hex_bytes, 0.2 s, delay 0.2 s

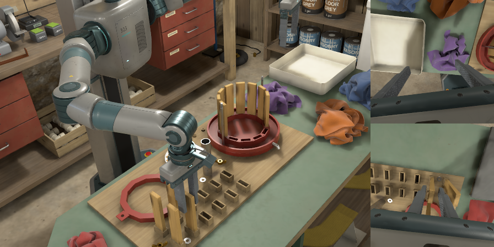R -62 828 780, 0 100 0, -71 0 -71, 34. L 369 710 1561, 0 100 0, -51 0 -86, 128. Base. Camera 967, -5 58 81, 100 9 0

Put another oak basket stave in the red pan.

8037FC802800800800BBD800800800800800800000800800800
